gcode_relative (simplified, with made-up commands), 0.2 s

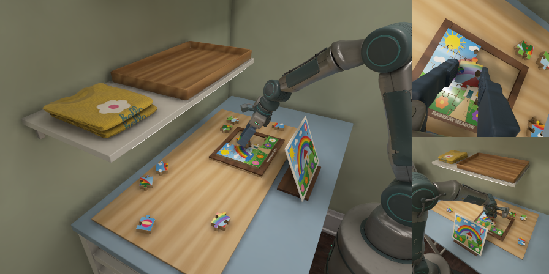R 619 -15 75, 42 14 -90, 43 -90 6, 44. Base. Camera 45 783 694, 60 -59 -54, -71 -70 -1

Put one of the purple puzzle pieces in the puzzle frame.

G91 G1 X4.8 Y-15.4 Z-8.3 A2.7 B-1.0 C-7.5 S34.5
